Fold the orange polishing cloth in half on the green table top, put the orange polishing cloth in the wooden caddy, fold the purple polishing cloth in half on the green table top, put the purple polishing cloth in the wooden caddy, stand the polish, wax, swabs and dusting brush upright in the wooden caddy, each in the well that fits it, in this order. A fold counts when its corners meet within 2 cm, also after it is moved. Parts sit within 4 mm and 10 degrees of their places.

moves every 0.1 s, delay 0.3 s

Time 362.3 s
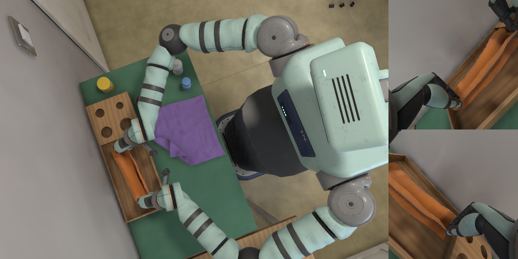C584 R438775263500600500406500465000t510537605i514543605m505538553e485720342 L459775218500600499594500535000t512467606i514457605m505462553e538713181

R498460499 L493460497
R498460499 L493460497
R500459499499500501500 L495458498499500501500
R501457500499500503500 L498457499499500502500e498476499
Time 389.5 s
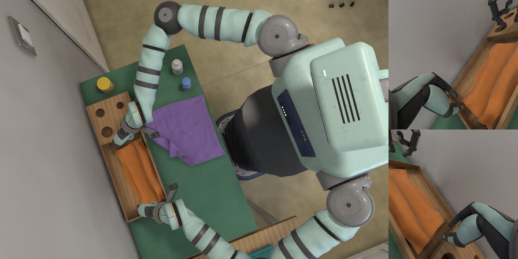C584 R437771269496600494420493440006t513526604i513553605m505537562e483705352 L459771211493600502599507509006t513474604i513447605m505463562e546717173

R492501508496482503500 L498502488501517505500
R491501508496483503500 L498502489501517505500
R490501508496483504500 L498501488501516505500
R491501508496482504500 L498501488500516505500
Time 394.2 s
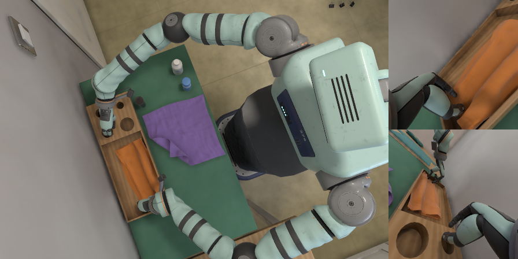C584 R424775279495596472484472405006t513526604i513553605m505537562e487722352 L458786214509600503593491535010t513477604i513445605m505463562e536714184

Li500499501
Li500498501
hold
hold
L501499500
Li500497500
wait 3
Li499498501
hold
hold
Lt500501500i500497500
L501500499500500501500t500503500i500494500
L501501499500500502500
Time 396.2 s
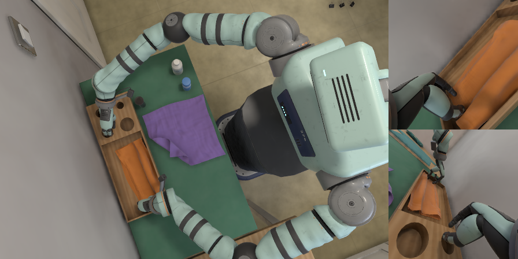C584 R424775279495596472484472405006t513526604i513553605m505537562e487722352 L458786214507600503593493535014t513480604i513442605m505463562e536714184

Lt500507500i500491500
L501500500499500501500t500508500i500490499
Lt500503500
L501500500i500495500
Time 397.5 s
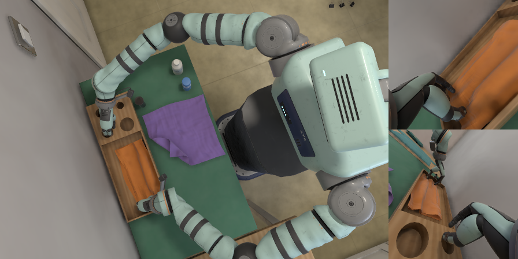C584 R424775279495596472484472405006t513526604i513553605m505537562e487722352 L457786214504600501593496535020t513481604i513435605m505463560e537714183

hold
Lt500501501i499500500m500500499
Lt499511502i499492501m500500503
L501500500t499522502i499483501m500500505
L501500499t500524500i500479500m500500505
Li500481499m500500504
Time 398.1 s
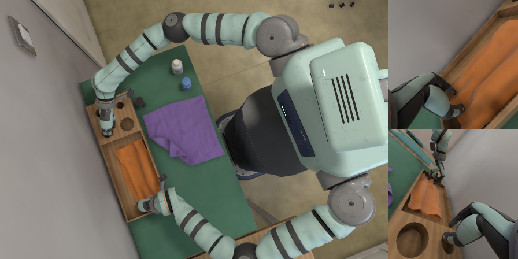C584 R424775279495596472484472405006t513526604i513553605m505537562e487722352 L457786214504600501593496535014t513478604i513439605m505463556e537714183

L500501499500500500500i501486497
Lt500503499
Lt500499500i501502500
Lt500494501i500508502m500500498
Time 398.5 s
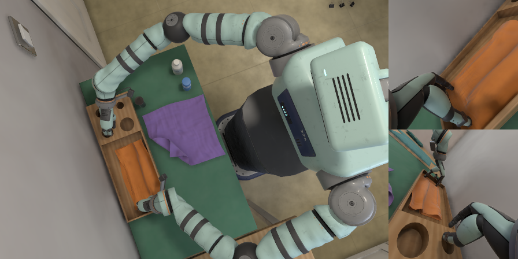C584 R424775279495596472484472405006t513526604i513553605m505537562e487722352 L457786214504600501593496535047t513501605i512420606m505464561e537714184

Lt500490501i500512502m500500497
L501500499500500501500t500491501i500511501
Lt500494501m500500497
hold
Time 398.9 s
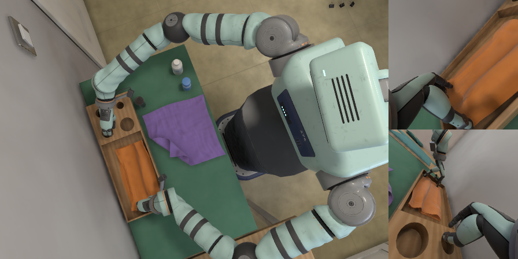C584 R424775279495596472484472405006t513526604i513553605m505537562e487722352 L457786214503600501593496535049t513502605i513417606m505463562e537714184

Lt500499500m500500497
Lt500499500
Lt500499500i500501500m500500497
L502496500
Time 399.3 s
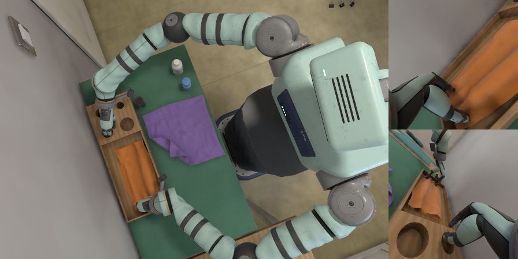C584 R424775279495596472484472405006t513526604i513553605m505537562e487722352 L456786213502600501594498535035t513493606i513428608m505463558e537715184

L502487500m500500498
L501480499501502500500m500499498
L501479496501507502500
R502498500 L501483493500511503500t500510498i500484497m500500506
L500491491500514504500t500504498i500489497m500501509
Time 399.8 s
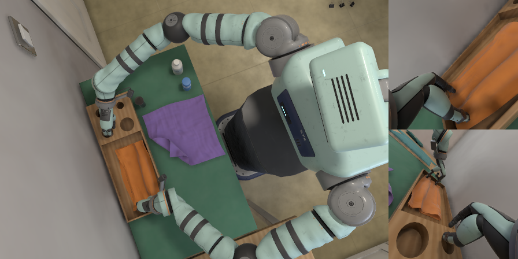C584 R424775279495596472484472405006t513526604i513553605m505537562e487722352 L456784214502600501593497535032t513492606i513432608m505463555e537713183

L500496490501516505500t500497498i500496497
L499497489501516506500t500491499i500503498
L499496489501516506500t500488500i500507499
L500497490501516505500t500490500i500511500
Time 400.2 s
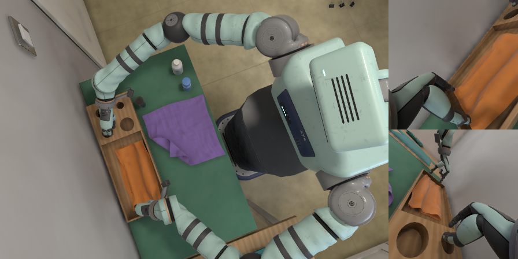C584 R424775279495596472484472405006t513526604i513553605m505537562e487722352 L456778211498600501598501521041t513497605i513423607m505464559e540710177

L500497490501517505500t500497500i500512500
L500497490501517505500t500499500i500505500e502491495
L500497490501517505500t500498500i500504500
L500497490501517505500t500501500i500501500
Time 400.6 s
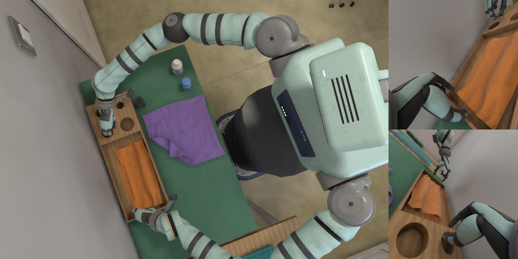C584 R424775279495596472484472405006t513526604i513553605m505537562e487722352 L455777206491600504599509496026t513486605i513431605m505464562e544710172

L499496489501516506500t500497499i500506499
L499496490501516506500t500499500i500501500
L500496491501517506500t500498500i500502500
L500497491501516506500t500494499i501505499m500500499
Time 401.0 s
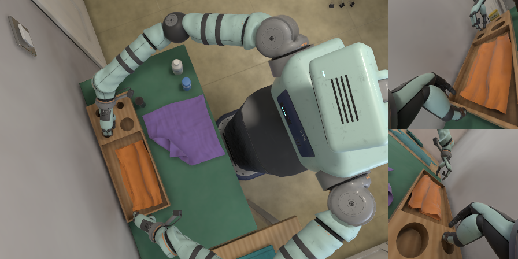C584 R424775279495596472484472405006t513526604i513553605m505537562e487722352 L454776202485599509594517471021t513484604i513438605m505464562e545706170

L500497492500514505500t500499500i500499500m500500501
L501498494500510503500
L501498497500506502500m500500501
hold
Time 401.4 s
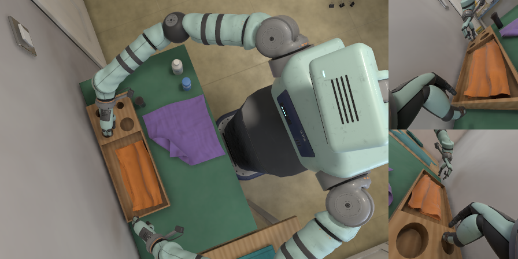C584 R424775279495596473484472405006t513526604i513553605m505537562e487722352 L453775198479597515583525450016t513482604i513441605m505464562e550718170

L501498501
hold
hold
hold
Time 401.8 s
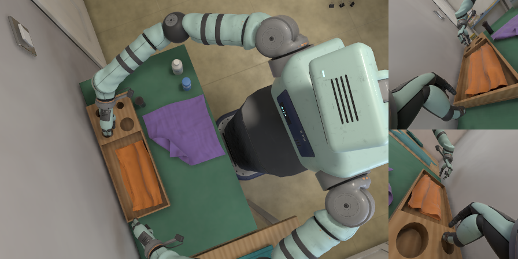C584 R424775279495596472484472405006t513526604i513553605m505537562e487722352 L452775196478596517576528442017t513482604i513439605m505464563e549722172

hold
L502498501
L502497501
hold
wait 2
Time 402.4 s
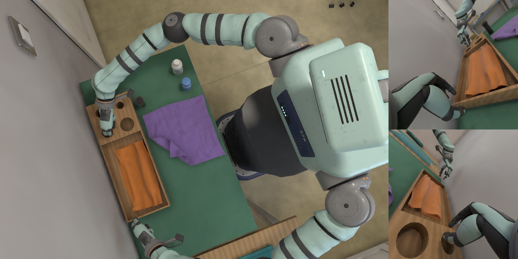C584 R424775279495596472484472405006t513526604i513553605m505537562e487722352 L452775196478596517576528442018t513482604i513439605m505464563e549722172

R506494500502503499500t500495500i500506500 L504498506500496499500t500496500i500504500
R512489501503508499500t500489500i500511500 L506497513500492497500i500503500m500500499
R517485501504512499500t500484500i500516500 L509495519499489496500t500498500i500501500e498475492
R521483501505514498500t500482500i500517500 L511495523499486495500t500499500i500502500e492461494
R521483502505514497500t500482500i500518500 L511496523500485495500t500495499i500506499m500500499e485453501
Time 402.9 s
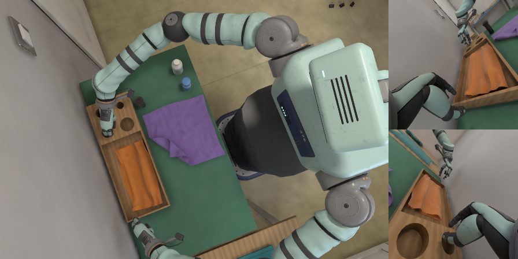C584 R425774279495596474482473405008t513525604i513554605m505537562e487721353 L453775197478596516578527444017t513481604i513440605m505464563e550721171

R520485501504513497500t500487500 L511497520501487495500t500499500i500501500m500500501
R520486501504513497500 L511498519501487494500t500501500i499500500m500500501e490479506
R524485503505515497500 L512498522501485494500t500502501i500498501e498504502
R528485505505516497500 L511496523500483494500
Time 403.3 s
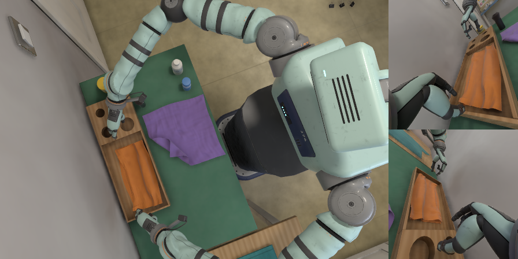C584 R433768280493598482463481409037t513505605i513574606m505537562e487707363 L456773206482598511589521460011t513478604i513444605m505464562e547705168

R532488508505517497500 L511494523500483494500
R535492512504518497500 L511495525500483494500
R539498517503518497500 L510495525500483494500
R542503521502517497500 L510496524500483494500
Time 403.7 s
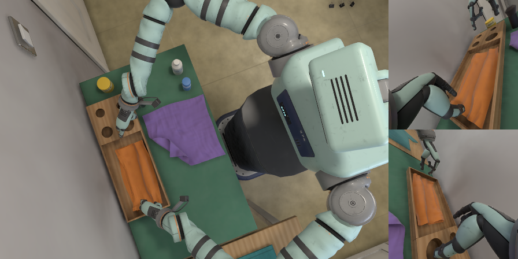C584 R443762281494599490444488418048t513498605i513581605m505537562e487694367 L461773215488599509597513480012t513478605i513443606m505464563e545702169

R544505523501517497500 L510496523500483494500
R545506523502517497500e508502512 L511495523500483495500
R546506523502516497500e507502509 L511496523499483494500
R540506520502514497500 L510496520499485495500
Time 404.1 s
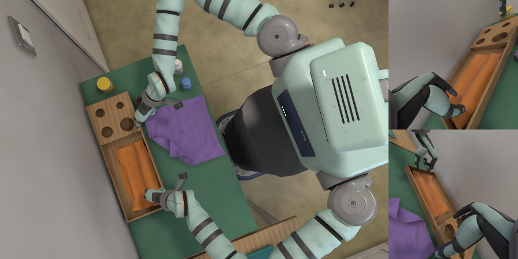C584 R459762289496600496424494436048t513498605i513581605m505537562e492694375 L465771226495600507600504506012t513478605i513443606m505464563e541704174

R525505513501509498500 L507497513500490497500
R513505506501505499500 L504498507500495498500
R509504503501503499500 L503498505500496498500
R508503503501503499500 L503498504500496499500
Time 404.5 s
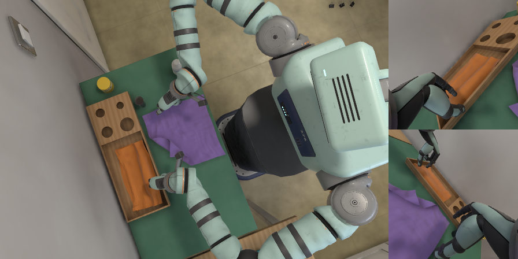C584 R478764299498600498411497455048t513498605i513581605m505537562e496695380 L470770236502600506595496531012t513478605i513443606m505464563e535703183

R508503503501503499500 L503498505500497499500
R509503504501502499500 L504498505500497499500
R511503499e503520502 L504498505500496499500
R512504495500500500500e516554510 L503498505500496498500
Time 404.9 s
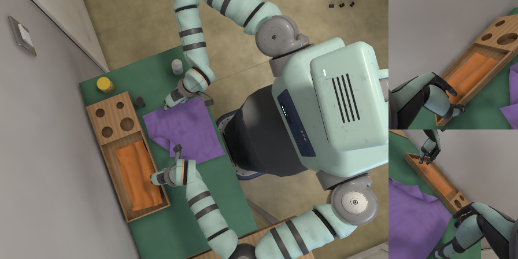C584 R482767301499600499408499461048t513498605i513581605m505537562e496697380 L471770239504600506592494538012t513478605i513443606m505464563e533703186

R508505504500503500500e533570518 L504498507500495498500
R502510510500504500500e531550515 L507499513501491496500
R501514506e516525505 L510501520502486494500
R501509501 L510504522503484493500
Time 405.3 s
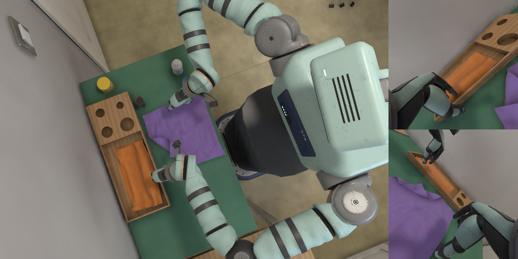C584 R487769300500600500407500462048t513498605i513581605m505537562e499709382 L472770241506600507590492543012t513478605i513443606m505464563e531703189

R501502499 L509508520504485493500
L508511517505486493500
L508513514506487493500
L507510510505491495500
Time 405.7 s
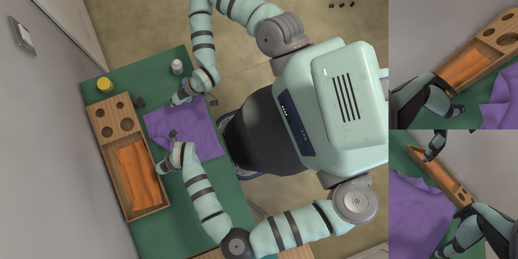C584 R487773304500600500406500466048t513498605i513581605m505537562e508723386 L475771249513599511579483558012t513478605i513443606m505464563e527702197

L504506506503494497500
L503502503
hold
hold
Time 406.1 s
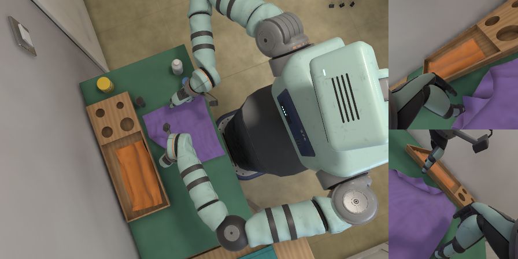C584 R487774303500600500406500466048t513498605i513581605m505537562e508723386 L478776256519596521565471570012t513478605i513443606m505464563e526706203

hold
L501499499
R500500499 L500500498
R496505497 L497505495
R491511495500501500500 L495510493501500499500
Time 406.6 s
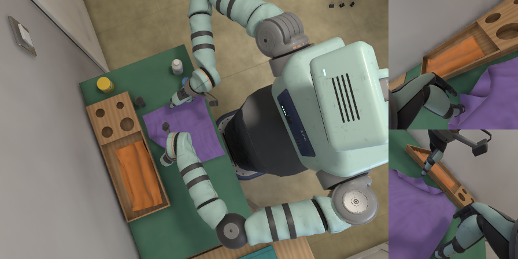C584 R487774303500600500406500466048t513498605i513581605m505537562e508723386 L479777257520595523563470571012t513478605i513443606m505464563e525706204

R487516494 L496514494
R486517494 L498515496
R489514495 L501514498
R493509496 L502510500t500495500i500505500
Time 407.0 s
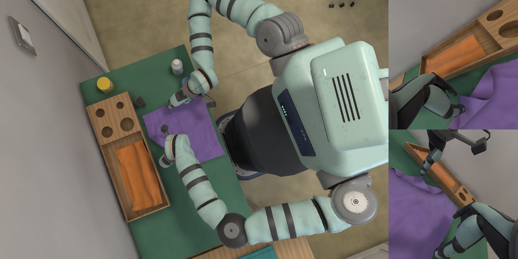C584 R485776302500600500406500466048t513498605i513581605m505537562e507725385 L477780255521595523563469571012t513478605i513443606m505464563e526709204

R497504497 L503505501t500494500i500507500
L503501501t500494500i500507500
L503500502t500494500i501508500
R501498500 L503500502t500494500i501507500
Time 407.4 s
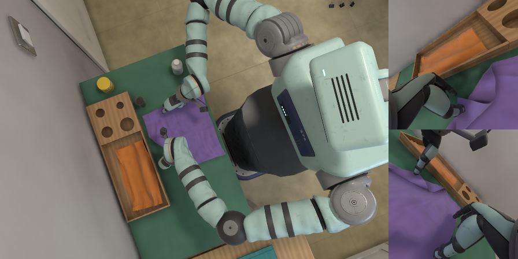C584 R479783300501600500406500466048t513498605i513581605m505537562e507729382 L477787255521595524563468571011t513477605i513444606m505464563e527713205

L503500502t500494500i501508499
L503499502t500494500i501508498
L503499501t500494500i501507498
Lt500493499
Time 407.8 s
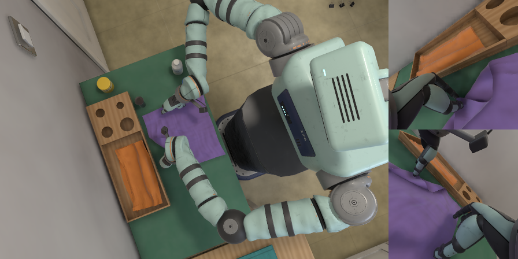C584 R479784300500600500406500466048t513498605i513581605m505537562e507729382 L477788255521595524563468571000t513470605i514453606m505464563e527714206

Li501503499
Lt500490496i501508497m500500499
Lt501486494i502513495m500500497
L501497500t501483494i502514494
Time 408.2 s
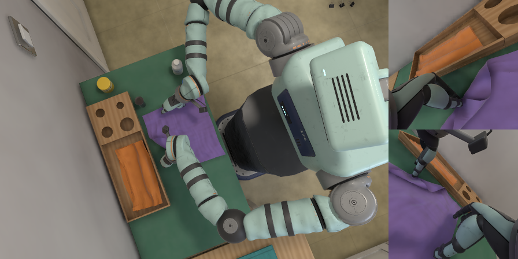C584 R479784300500600500406500466048t513498605i513581605m505537562e507729382 L478788256521595524563468571000t513466606i514457605m505464563e527714206

L500494499t501483494i502514494m500500497
L500490497i502513494m500500497
L499489497
L499491497m500500497
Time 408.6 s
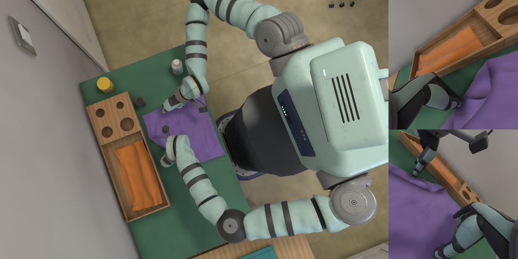C584 R479784300500600500406500466048t513498605i513581605m505537562e507729382 L478787256521595524563468571000t513466605i515459605m505464560e527714206

hold
L501497499m500500497
hold
Lm500500498
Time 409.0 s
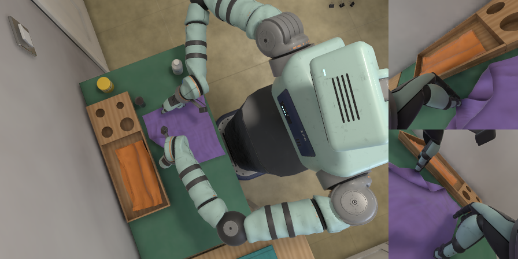C584 R479784300500600500406500466048t513498605i513581605m505537562e507729382 L477784255521595524563468571000t512465605i514458605m506464557e526712205

Lm500499498
hold
L501499499m500499499
L501499498
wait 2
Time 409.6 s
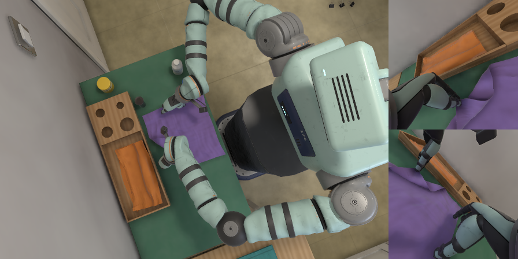C584 R479784300500600500406500466048t513498605i513581605m505537562e507729382 L477784255521595524563468571000t512465605i514458605m506463553e526711205

R501499499 L502498499500499501500
R501504499 L500497495498496502500
R501509500 L498496491496493502500
R501511500501500501500 L497496486494490504500
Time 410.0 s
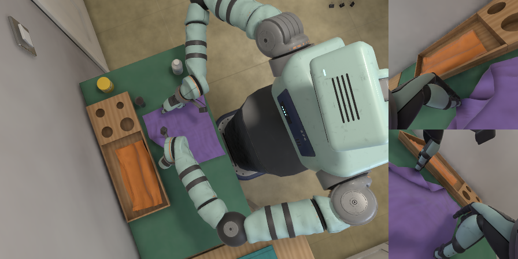C584 R479784300500600500406500466048t513498605i513581605m505537562e507729382 L477784255521595524563468571000t512465605i514458605m506462553e526711205

R502510499 L496496482493488505500
R502505499 L496499481491487506500
L496503481490487506500
L496506483490488505500
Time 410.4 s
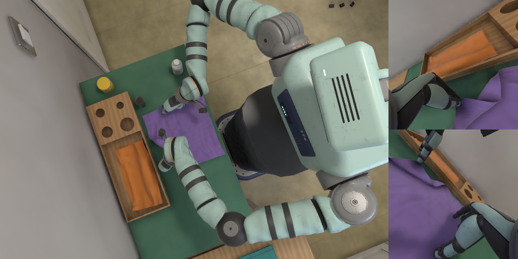C584 R479788300500600500406500466048t513498605i513581605m505537562e508731381 L476783251515597520556475579000t512465605i514458605m506462553e526710205

Ri499500500 L496507486490489505500
L498507491492492504500
L499505495495495502500
R501500500500500500500 L500502497497497501500
